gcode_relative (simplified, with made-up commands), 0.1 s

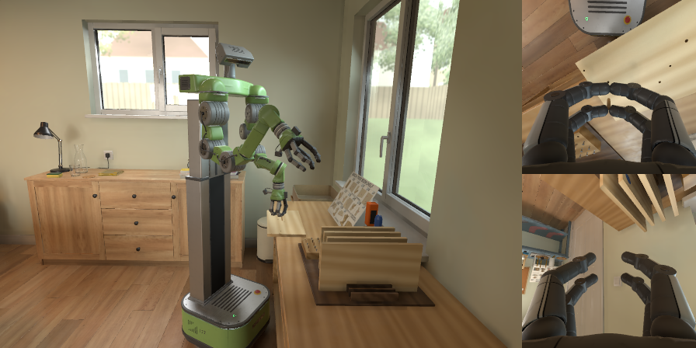R 627 -354 1186, 75 -16 -64, 21 98 1, 36, tips 18 -26 147, 18 26 147, -18 26 147, -18 -26 146. L 331 16 825, 4 0 -100, 0 100 0, 0, tips 18 7 130, 18 -6 129, -18 -8 131, -18 8 131. Base. Camera 993 -1337 1362, -49 85 -20, 87 50 1

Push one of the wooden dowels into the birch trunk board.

T1 G91 G1 X0.0 Y0.0 Z0.0 A0.0 B0.0 C0.0 S35.8
T2 G91 G1 X-2.7 Y1.1 Z-14.3
